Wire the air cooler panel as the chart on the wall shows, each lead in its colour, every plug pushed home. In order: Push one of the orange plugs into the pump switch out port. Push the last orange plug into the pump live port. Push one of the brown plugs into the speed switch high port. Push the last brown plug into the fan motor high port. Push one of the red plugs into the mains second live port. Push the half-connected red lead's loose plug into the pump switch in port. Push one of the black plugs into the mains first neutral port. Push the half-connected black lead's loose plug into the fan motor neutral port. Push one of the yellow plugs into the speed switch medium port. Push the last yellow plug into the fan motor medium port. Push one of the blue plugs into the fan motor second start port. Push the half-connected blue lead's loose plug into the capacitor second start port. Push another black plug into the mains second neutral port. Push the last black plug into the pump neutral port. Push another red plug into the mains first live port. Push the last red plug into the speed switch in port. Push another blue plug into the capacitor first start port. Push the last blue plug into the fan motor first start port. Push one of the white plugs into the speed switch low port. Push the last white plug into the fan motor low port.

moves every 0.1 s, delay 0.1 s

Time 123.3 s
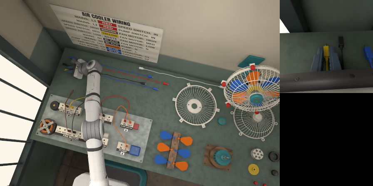C574 R384813375416553512515500599011e444757279

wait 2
R500486500501499498500
R500470499503499496500
R499457497507498492500
R500458493510497488500
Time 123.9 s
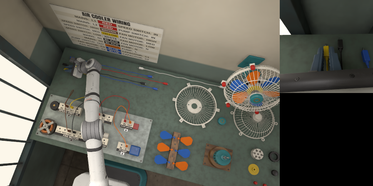C574 R384808375417555512514498599011e444754278

R500459488511496484500
R501460482510496483500
R501461477509495483500
R502465473508495483500
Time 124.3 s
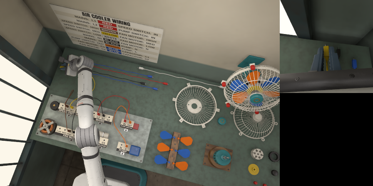C574 R385791370428567518507482598011e441740269

R503472466507495482500
R502481459505494481500
R502491455504493481500
R503497454503493482500
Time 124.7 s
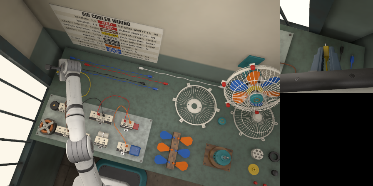C574 R386780357445581521494471596011e439724255

R503500454503492482500
R503500455504491482500
R502500456504490482500
R502500456504490483500
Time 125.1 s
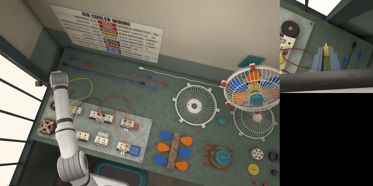C574 R387779339465591521476469592011e437712239

R502500456504490484500
R503500457505489485500
R503499459506488485500
R503500460506488485500
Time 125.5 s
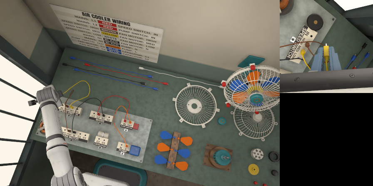C574 R389779321483595524456470585011e437705224

R502501460506487486500
R502500460506487487500
R502500461506486488500
R502500463506486488500
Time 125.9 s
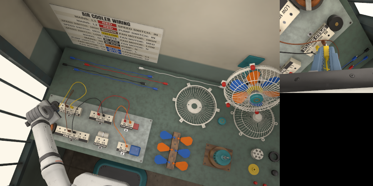C574 R390779305496595532436474572011e440700210

R502500464506485488500
R502500464506485489500
R502501464507485490500
R502503466506485490500
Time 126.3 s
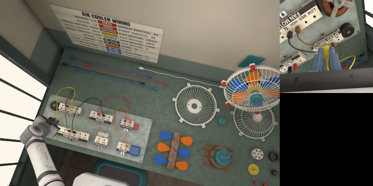C574 R391779290504591541419480554011e445697198

R502509470505485489500
R502518475504485488500
R501527484502486487500
R500531493501488488500
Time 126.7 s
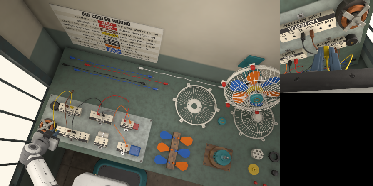C574 R392783277508587549407489534011e450696191

R500532499500493492500
R500527500
R501516500
hold
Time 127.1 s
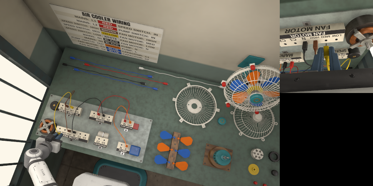C574 R393795276512585552403500523011e446697195

hold
hold
R500506502
R501512504
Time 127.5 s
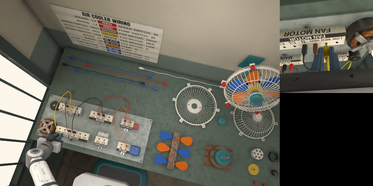C574 R393797276512585551403500523011e445697195

R502513507
R503508508
R503503511
R503500512
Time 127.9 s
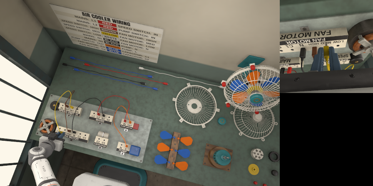C574 R393801278512585551403500523011e442697198

R503501510
R502502505
R500506502
R500509500
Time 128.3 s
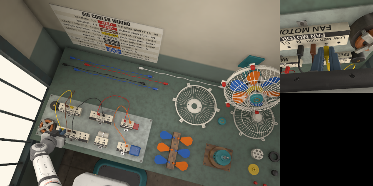C574 R394802282512585551403500523011e441698200

R500512500
R500514500
R500513500
hold
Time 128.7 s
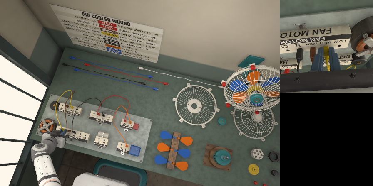C574 R394804282512584552403500523011e440698201

hold
R500505500
R500500500
R500499500
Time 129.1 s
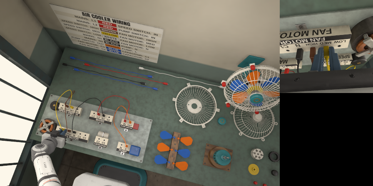C574 R394804282513584552403500523011e440698201

R500498499
hold
hold
R500498499500500500510
R500498499500500500507
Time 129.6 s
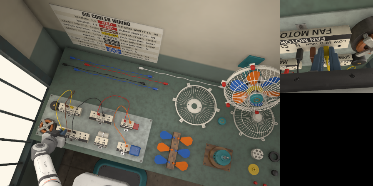C574 R394804282512585551403500523011e440698201

hold
R500499500
R499492496500500500504
R497477488
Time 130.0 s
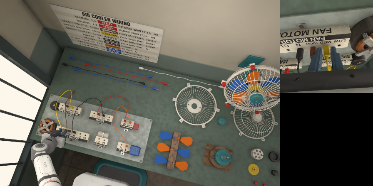C574 R394803282512585551403500523018e441698200

R496465484501497499500
R497459487503491496500
R500459494504486493500
R505459500504485491500
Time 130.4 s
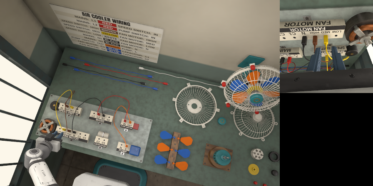C574 R393789277511583555401503515022e448696193

R516468509502487488500
R530483518500491485500
R539495524497495482500
R542500526495496481500
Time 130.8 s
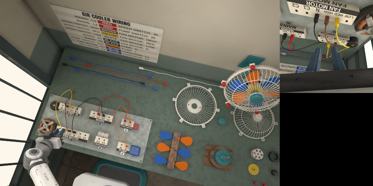C574 R401779281516580558402520499022e454696188

R542501526494496481500
R542501526493497482500
R542500525492497482500
R542500525490497482500
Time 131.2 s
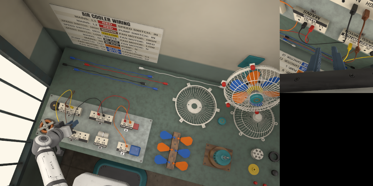C574 R418779292533578552411544491022e450696192

R542500525489497483500
R542501526489497484500
R542501526488496485500
R543500526487496485500
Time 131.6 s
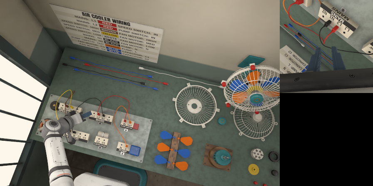C574 R435779302549576543424561479022e447697201

R543500526486497486500
R543500526486497486500
R544500527485496487500
R544500527484496488500
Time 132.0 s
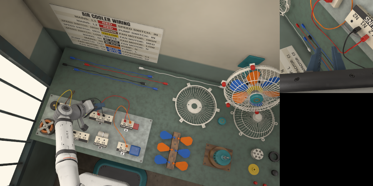C574 R452779313562572531438569462022e445700213

R545500527484496489500
R545500527484496490500
R546500527483496491500
R547500528482496492500
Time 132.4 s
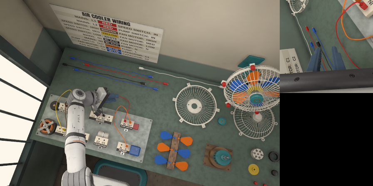C574 R470779324571568518451566443022e445705227

R548500529482496492500
R549500529483496493500
R548502529483496494500
R547507528482496495500
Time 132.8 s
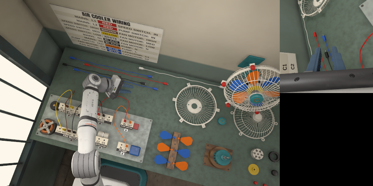C574 R489779337577564505460554426022e450713243

R541514525482496495500
R532523519481495496500
R523528514481495497500
R518531510481495499500
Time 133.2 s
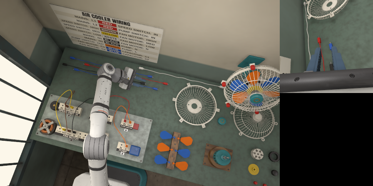C574 R504786346580559493468534412022e455726259

R516533507481495499500
R514533504481495500500
R511531502484495500500
R509528500488497500500
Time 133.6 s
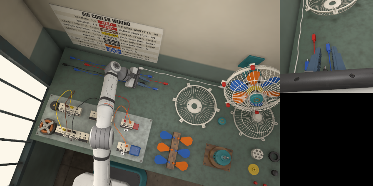C574 R511799349582555483474509404022e458739269

R506519499492498500500
R503509499
hold
hold
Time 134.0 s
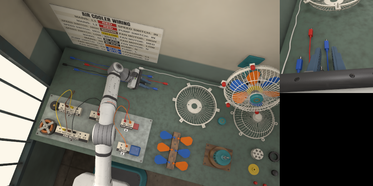C574 R513806349582553480477500403022e460745273

hold
R508503498
R517506496
R520509495
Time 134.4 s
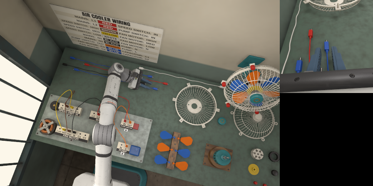C574 R515806348582553480477500403022e460744273

R516509496
R511509497
R508509497
R504509499
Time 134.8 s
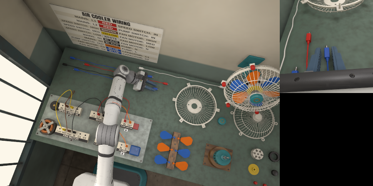C574 R521810347582553480476500403022e464745273

R501508499
hold
hold
R500501500
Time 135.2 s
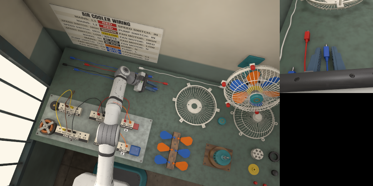C574 R522812347582553480477500403022e464746273

R500501500500501500478
hold
hold
hold
hold
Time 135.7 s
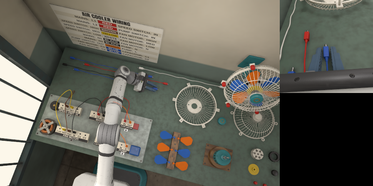C574 R522812347582553479476500403013e464746274

hold
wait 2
R500487501502500500500
R500473501505501500500
R499464499511503500500
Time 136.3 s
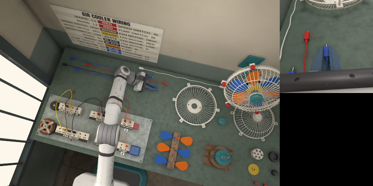C574 R522811347582553480476500403011e464746273

R498465497515505500500
R495467495518506500500
R491466493519506500500
R487467491519505501500
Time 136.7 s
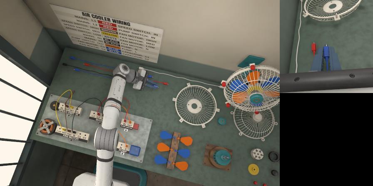C574 R521797346581556485470519406011e463736267

R485468489518505502500
R481470486518505502500
R477472483518506503500
R469479477518506504500
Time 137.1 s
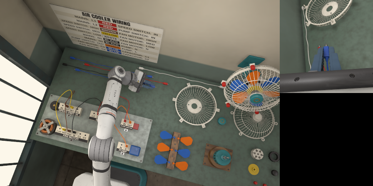C574 R515785342579561495463541417011e461723256

R463488471518506505500
R457495468518506506500
R457498467517506507500
R458499468517506508500
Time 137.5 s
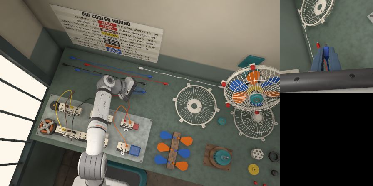C574 R503779332576565504455557431011e455711239

R458500468517506508500
R459500469516506508500
R460500470516506509500
R461500471516505510500
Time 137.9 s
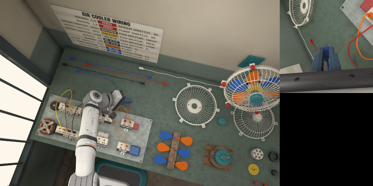C574 R486779319570570515444566450011e451702222

R461499470516505511500
R462499471515505511500
R462500471514505512500
R463500472514505513500
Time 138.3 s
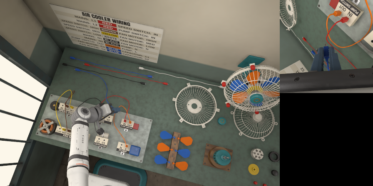C574 R468779305560575528430566472011e451698205

R463500472514505513500
R464499473513504514500
R464500473512503514500
R464499473512503515500
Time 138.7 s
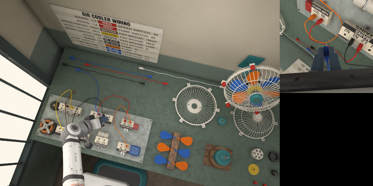C574 R453779293548578540418556489011e453696190

R464500473511503516500
R464500473510503517500
R464500474509503517500
R462500479508503517500
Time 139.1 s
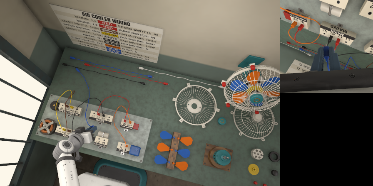C574 R439779282533580551407537501011e460697176

R461502485507504518500
R465509486504506517500
R473518484501507516500
R486529485498510513500
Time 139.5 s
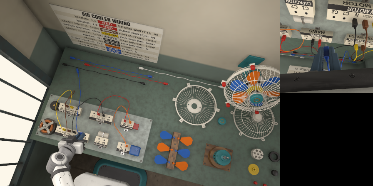C574 R424780274517580557401514510011e466698172

R498535487496512510500
R503534493496508506500
R502527497498503502500
R500515499
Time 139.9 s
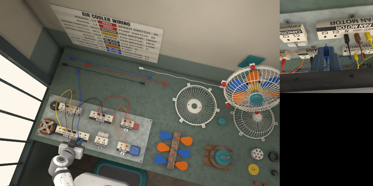C574 R422793269512585552403500523011e464697175

R499506500
hold
hold
hold
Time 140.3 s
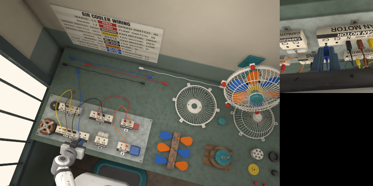C574 R422797269512585552403500523011e462697177

hold
R501506502
R502513504
R503513506
R503508508
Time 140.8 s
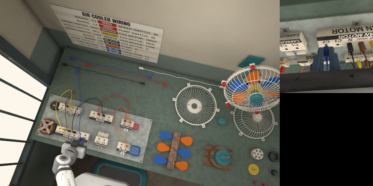C574 R422800270512585552403500523011e461697179

R503503511
R503501512
R502501510
R502502505
